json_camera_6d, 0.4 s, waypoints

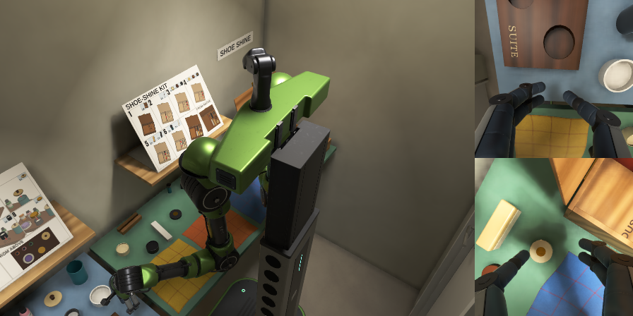R 32 -1 1998, 1 56 83, 100 0 -1, 75, tips 0 -47 145, 12 46 146, -12 46 146. L -398 527 1371, -3 78 63, -77 -42 49, 27, tips 0 23 145, 12 -21 146, -12 -22 147. Base. Camera 2240, 0 -75 -66
{"right": {"position": [0.032, -0.001, 1.998], "rotation": [0.009, -0.832, 0.555, 1.000, 0.003, -0.012], "gripper": 0.075, "thumb": [0.000, -0.047, 0.145], "index": [0.012, 0.046, 0.146], "middle": [-0.012, 0.046, 0.146]}, "left": {"position": [-0.398, 0.527, 1.371], "rotation": [-0.640, 0.466, -0.611, -0.768, -0.418, 0.485], "gripper": 0.027, "thumb": [0.000, 0.023, 0.145], "index": [0.012, -0.021, 0.146], "middle": [-0.012, -0.022, 0.147]}, "base": [0.000, 0.000, 0.000]}

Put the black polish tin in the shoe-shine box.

{"right": {"position": [-0.095, 0.093, 1.917], "rotation": [-0.438, -0.791, 0.427, 0.884, -0.295, 0.362], "gripper": 0.076, "thumb": [0.000, -0.046, 0.145], "index": [0.012, 0.046, 0.146], "middle": [-0.012, 0.045, 0.146]}, "left": {"position": [-0.398, 0.527, 1.371], "rotation": [-0.640, 0.467, -0.611, -0.768, -0.418, 0.485], "gripper": 0.027, "thumb": [0.000, 0.022, 0.145], "index": [0.012, -0.021, 0.146], "middle": [-0.012, -0.021, 0.147]}, "base": [0.000, 0.000, 0.000]}
